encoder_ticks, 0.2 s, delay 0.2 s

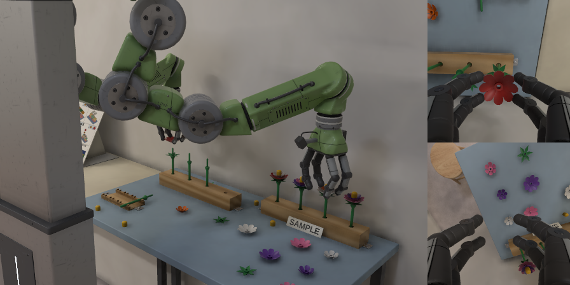R joints 44 -26 84 53 123 144 11, 359 -469 1014, 0 0 -100, 37 93 0, 43, tips 18 -30 147, 18 29 146, -18 29 146, -18 -29 146. L joints 2 8 45 54 129 136 33, 564 217 961, 0 0 -100, 7 100 0, 41, tips 18 28 146, 18 -29 147, -18 -29 146, -18 29 146. Torso joints 813. Base. Camera -666 -940 1453, 75 59 -29, 62 -78 1
2552,1753,3006,2649,3450,3683,2169,43,18,-30,147,18,29,146,-18,29,146,-18,-29,146,2076,2144,2555,2658,3518,3593,2418,41,18,28,146,18,-29,147,-18,-29,146,-18,29,146,813,0,0,2048

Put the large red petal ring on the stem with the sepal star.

2552,1753,3006,2648,3450,3683,2169,43,18,-30,147,18,30,146,-18,30,146,-18,-30,146,2075,2150,2524,2665,3542,3557,2443,26,18,26,146,18,-25,146,-18,-27,146,-18,26,145,813,0,0,2048
